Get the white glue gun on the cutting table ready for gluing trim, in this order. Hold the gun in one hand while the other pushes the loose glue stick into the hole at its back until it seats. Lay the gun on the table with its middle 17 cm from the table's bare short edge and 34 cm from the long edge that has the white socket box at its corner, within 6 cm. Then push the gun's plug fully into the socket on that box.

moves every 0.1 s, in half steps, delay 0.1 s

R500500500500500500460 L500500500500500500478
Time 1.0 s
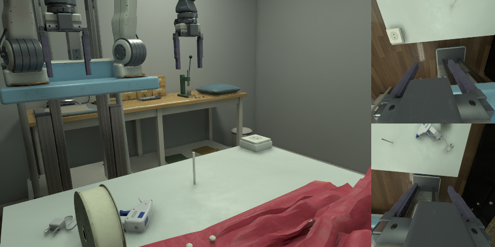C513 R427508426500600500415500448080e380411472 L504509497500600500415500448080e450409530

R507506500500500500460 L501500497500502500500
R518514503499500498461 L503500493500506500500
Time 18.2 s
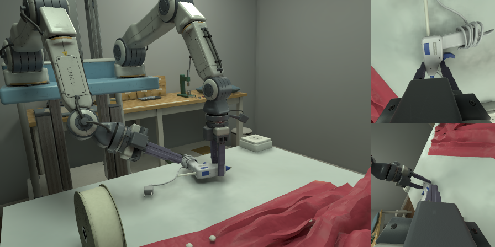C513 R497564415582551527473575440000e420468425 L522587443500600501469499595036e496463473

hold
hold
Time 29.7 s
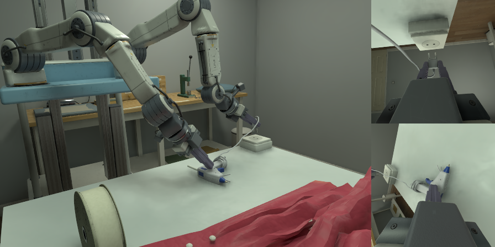C513 R517579442555577533457560433000e438476445 L569567511571556544448499585025e511460492

R500484500
R498494501
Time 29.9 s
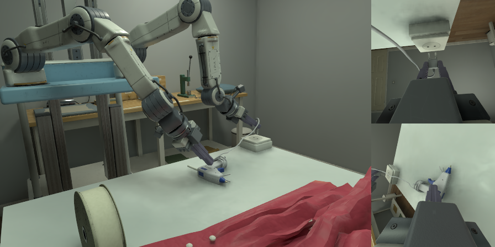C513 R518576442555577533457560433000e438475445 L569568511571556543448500585025e511461491

L498502501
hold
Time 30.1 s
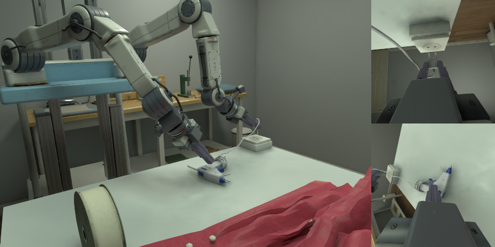C513 R517576442555577533457560433000e438474445 L569568511571556543448500585025e511461491

hold
R489492493500500500540 L500506500
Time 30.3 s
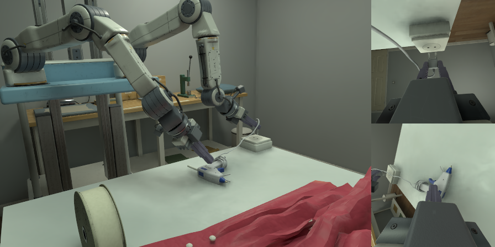C513 R517576442555577533457560433000e438474445 L569569511571556543448500585025e511461491

R476482484500500500540 L500510500
R457470472500500500540 L500518500
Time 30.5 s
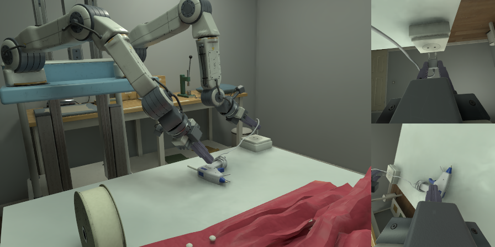C513 R517575441555577533457560433028e437473444 L569569511571556543448500585025e511462491

R445462464500500500520 L500522500
R434454458 L500524500
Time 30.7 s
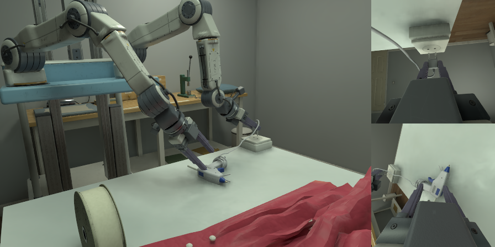C513 R513573439555577533457560433060e435469443 L569571511571556543448500585025e512464491

R431452456 L499524498
R431450456 L499526498
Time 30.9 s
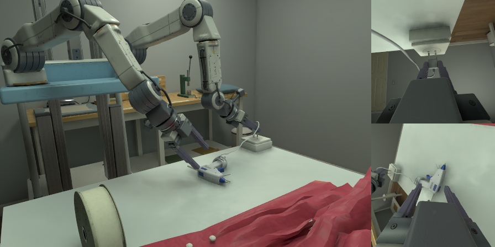C513 R508569435555577533457560433060e431464440 L569573511571556544448499585025e512465491

R431450456 L500530500
R431450456 L500532500498500501500
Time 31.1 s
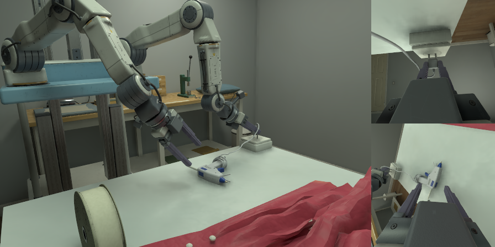C513 R502565432555577533457560433060e428459438 L569574511571555544448500585025e512467490

R432454458 L500534500
R439460462 L501532502498500504500
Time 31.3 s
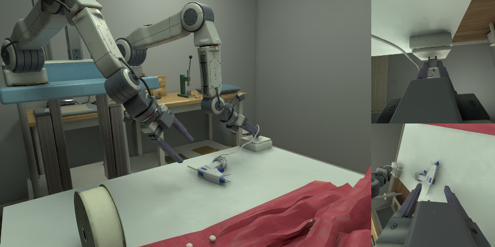C513 R496561428555577533457560433060e424455436 L569576511571555544448500585025e513469490

R454470472 L501534502
R472482482
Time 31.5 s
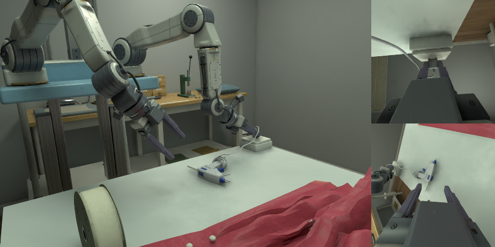C513 R491558425555577533457560433060e421452435 L569577511571555544448500585025e513470490

hold
hold
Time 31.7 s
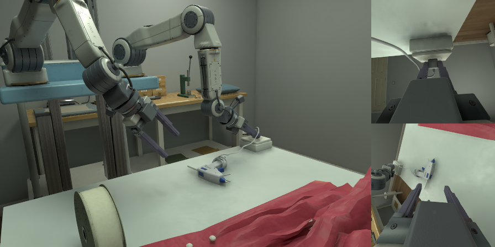C513 R489556424555577533457560433060e419451435 L569577511571555544448500585025e513470489

hold
hold
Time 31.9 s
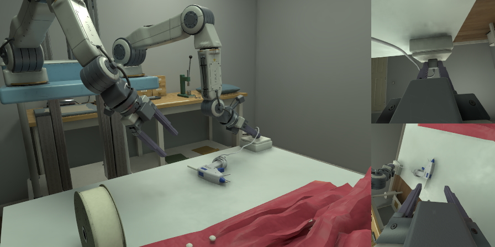C513 R489556423555577533457560433060e419451435 L569577511571555544448500585025e513470489

hold
hold
R504500500
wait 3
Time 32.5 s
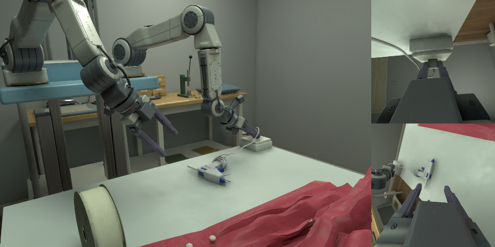C513 R489556423555577533457560433060e419451435 L569577511571555544448500585025e513470489

L498518501
L498512501
L498504501497502502500
R502500499 L498498501498500501500
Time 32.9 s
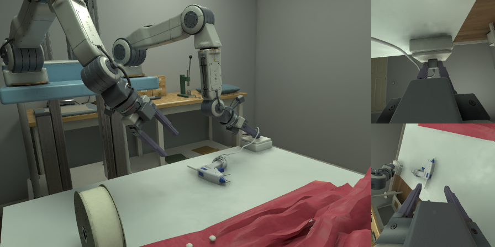C513 R489556423555577533457560433060e419451435 L569577511571555544448500585025e513470490

hold
hold
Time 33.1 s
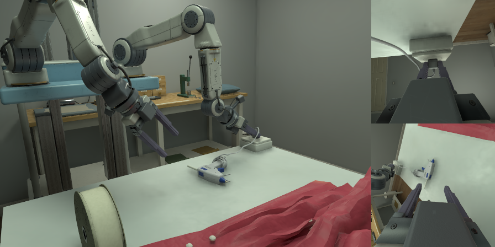C513 R489556423555577533457560433060e419451435 L569577511571555543448500585025e513470490

hold
hold
L498498501500500500515
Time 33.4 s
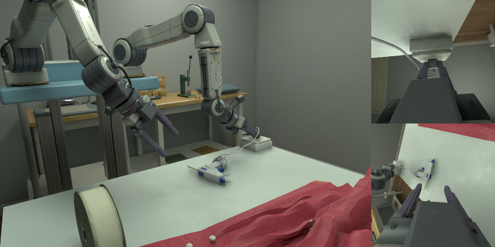C513 R489556423555577533457560433060e419451435 L569577511571556543448500585025e513469490

hold
L500498500
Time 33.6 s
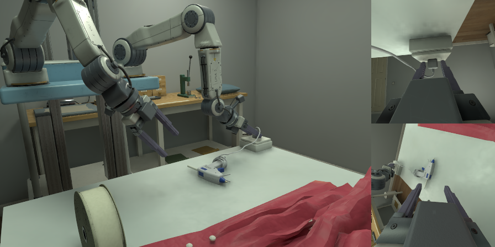C513 R489556423555577533457560433060e419451435 L569577511571556543448500585040e513469490

hold
L498496497
L491492494
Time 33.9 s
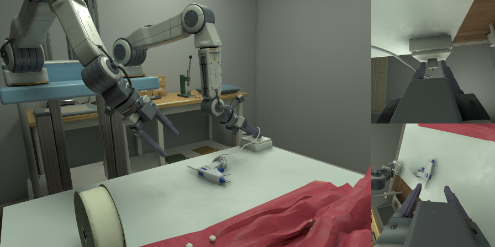C513 R489556423555577533457560433060e419451435 L569577511571556543448500585040e513469490

L481482488
L470470481
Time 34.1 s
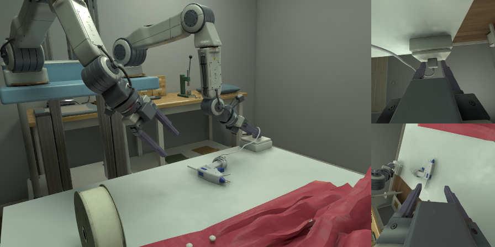C513 R489556423555577533457560433060e419451435 L568576510571556543448500585040e512468489

L462454476
L458436474
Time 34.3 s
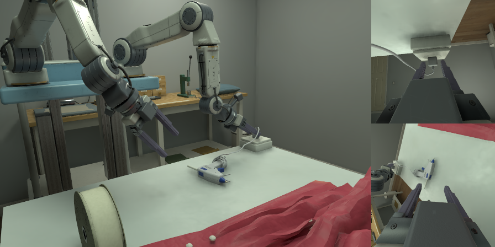C513 R489556423555577533457560433060e419451435 L565574509571556543448500585040e510465487

L459418476
L463402478
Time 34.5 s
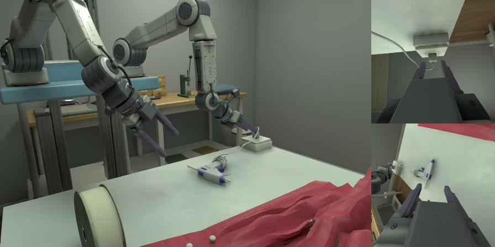C513 R489556423555577533457560433060e419451435 L562568507571556543448500585040e506459486

L471404483
L478422488
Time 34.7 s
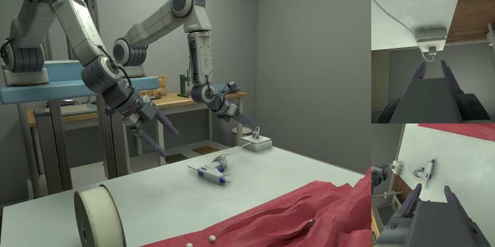C513 R489556423555577533457560433060e419451435 L559560505571556543448500585040e502451487

L486448492
L493472497
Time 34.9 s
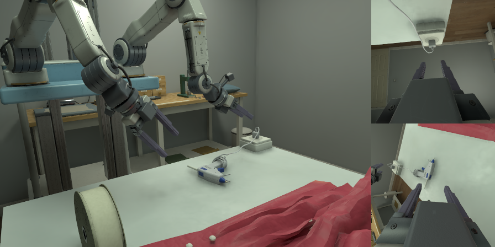C513 R489556423555577533457560433060e419451435 L557554504571556543448500585040e499446488

hold
hold
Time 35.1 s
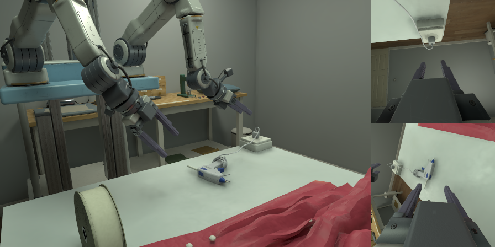C513 R489556423555577533457560433060e419451435 L557552504571556543448500585040e498445488

hold
hold
